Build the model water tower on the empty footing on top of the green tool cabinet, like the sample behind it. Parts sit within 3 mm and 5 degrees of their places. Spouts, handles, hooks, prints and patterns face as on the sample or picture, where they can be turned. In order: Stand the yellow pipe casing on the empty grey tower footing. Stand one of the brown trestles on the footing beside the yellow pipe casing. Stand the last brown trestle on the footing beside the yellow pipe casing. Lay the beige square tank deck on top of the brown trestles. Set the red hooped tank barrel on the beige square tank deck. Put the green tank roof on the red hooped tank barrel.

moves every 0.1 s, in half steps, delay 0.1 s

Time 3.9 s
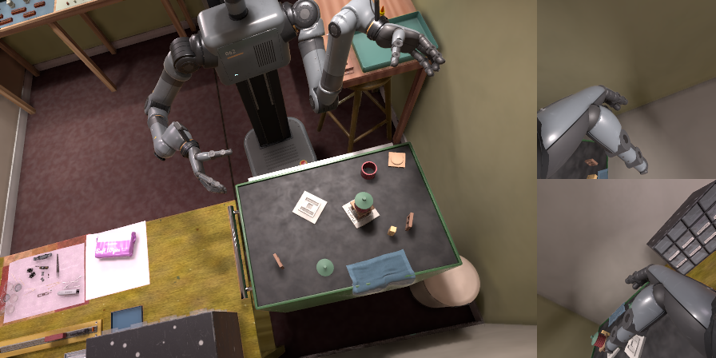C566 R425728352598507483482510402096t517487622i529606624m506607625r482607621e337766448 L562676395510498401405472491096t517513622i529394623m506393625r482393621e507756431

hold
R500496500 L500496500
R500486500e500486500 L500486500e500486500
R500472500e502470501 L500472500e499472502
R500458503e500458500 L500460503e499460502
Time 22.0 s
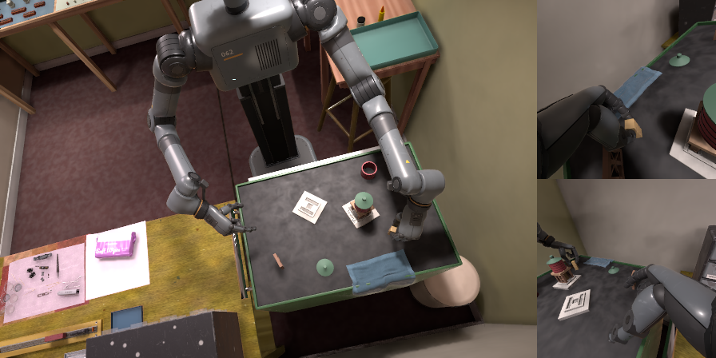C566 R434764323564571530543500410055t517498624i528594625m506544575r487540567e359741413 L557778312481598507511495599004t516469623i525441625m506456570r487459562e541730416

L500456500m500500497r500500497
L497428501
L492406502
L483394507m500500497r500499498
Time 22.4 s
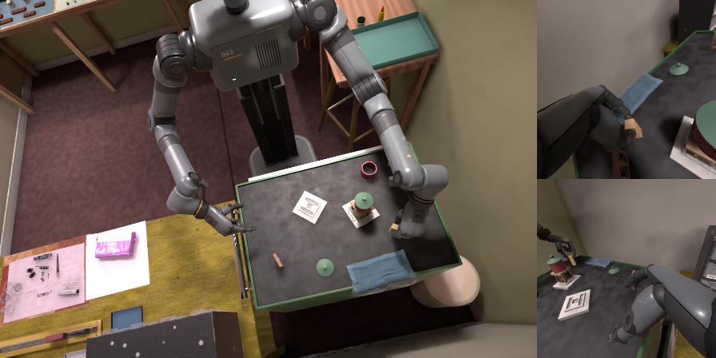C566 R435764323564571530543500410055t517498624i528594625m506544575r487540567e359741413 L556766312481598507511495599004t516469623i525441625m506456567r487459559e542730417

L471396511
L455404516502502501500
L440416522502504501500
L424432527502506501500
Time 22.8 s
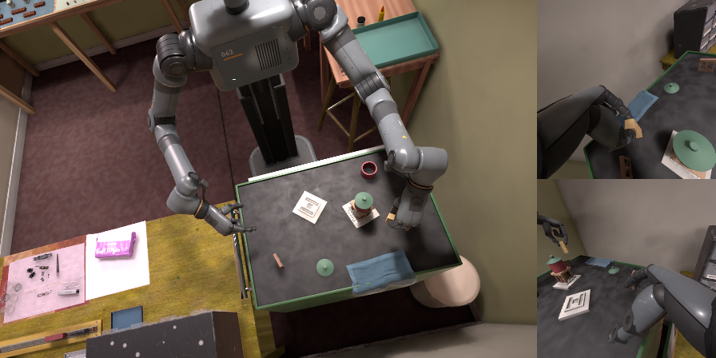C566 R435764323564571530543500410055t517498624i528594625m506544575r487540567e359741413 L549745315481598507512495599004t516469623i525441625m506456564r487458557e544728417

L412448532500506500500
L403466536500506500500
L398482537501506503500e468530512
L398496537501506503500
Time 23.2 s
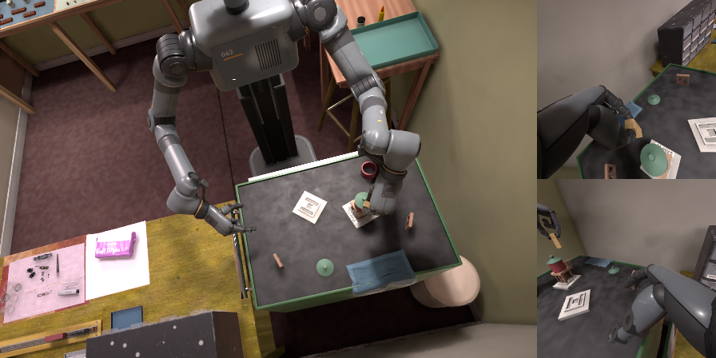C566 R434764323564571530543500410055t517498624i528594625m506544575r487540567e359741413 L530735322482598508516495599004t516469623i525441625m506456564r487458557e542732419

L398510537502506501500
L400522537502506501500
L405534537502506501500
L410550535500506500500
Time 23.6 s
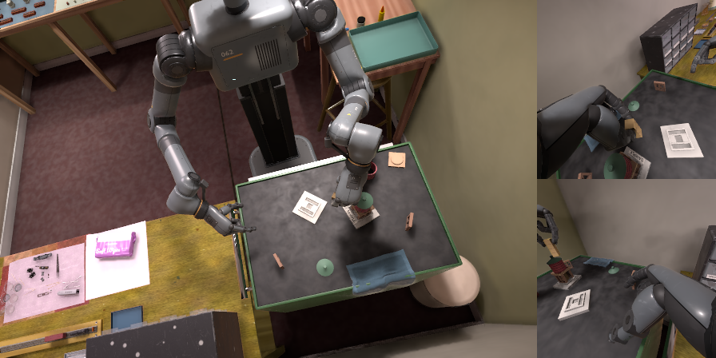C566 R434764323564571530543500410055t517498624i528594625m506544575r487540567e359741413 L508738330482598509520495598004t516469623i525441625m506456564r487458557e535738423

L419564531
L434580525500504500500
L451588519t503493498m500499499r500499499
L471586511501502503500
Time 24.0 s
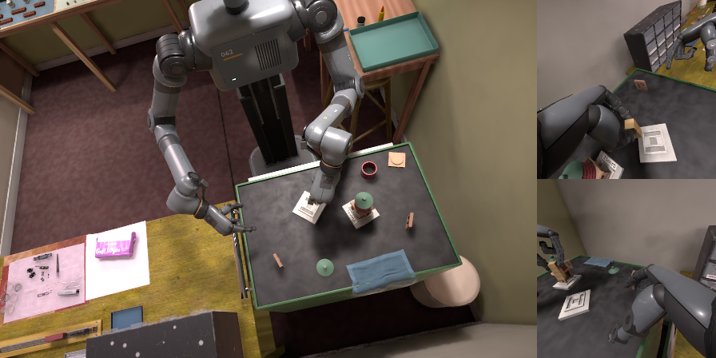C566 R434764323564571530543500410055t517498624i528594625m506544575r487540567e359741413 L492753337483598510523495597004t516469623i525441625m506456564r487458557e529745432

L488574505
L496556503500500500500
L500538500
L500524500
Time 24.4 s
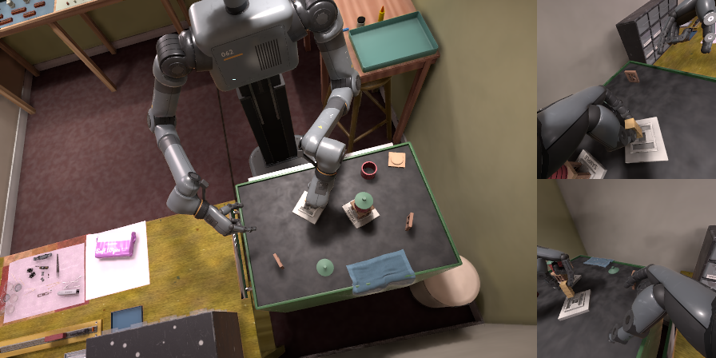C566 R435764323564571530543500410055t517498624i528594625m506544575r487540567e359741413 L489767338482598510523494597005t517469623i525441625m506455563r486457556e526748438

L502516501
L500508500
L500504500
hold
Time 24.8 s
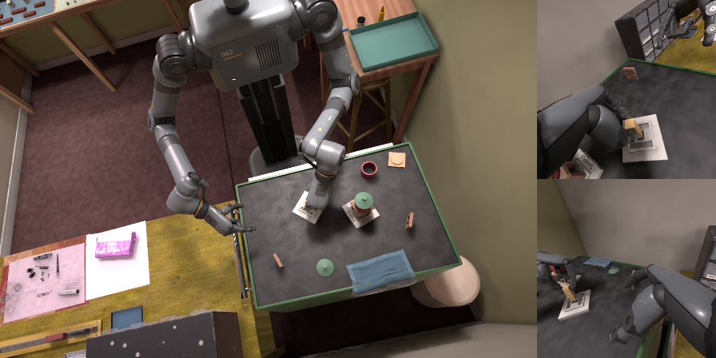C566 R434764323564571530543500410055t517498624i528594625m506544575r487540567e359741413 L489770338482598510523494597005t517469623i525441625m506455563r486457556e526748440

hold
hold
L502502501497504501500
L501504503495506502500
L501506503495506504500
